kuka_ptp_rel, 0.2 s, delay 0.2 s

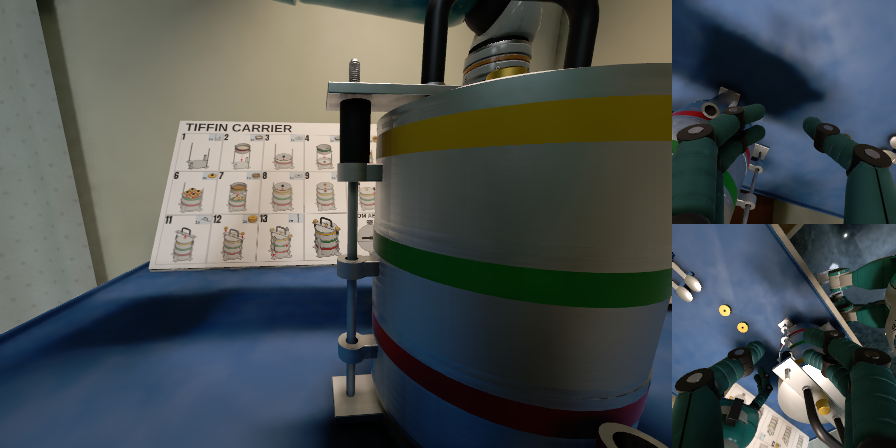R joints 135 75 -78 119 -57 95 92, 378 -155 239, 0 1 -100, -96 28 1, 36, tips 0 -27 145, 12 26 147, -12 26 146. L joints 127 31 -90 78 -70 82 25, 502 -54 103, -1 0 -100, 68 -73 0, 36, tips 0 27 146, 12 -26 147, -12 -26 147. Torso joints 418. Base. Head 16 11. Camera 190 26 155, 94 28 -18, 28 -96 0

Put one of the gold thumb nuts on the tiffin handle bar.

R: PTP_REL {A1 -0.85, A2 3.85, A3 -4.60, A4 2.85, A5 -3.20, A6 -3.74, A7 4.58}
L: PTP_REL {A1 0.51, A2 -5.40, A3 0.24, A4 -6.36, A5 -0.06, A6 0.57, A7 -1.10}
L: GRIP(36.1)
SET_torso({t1 -2.2})
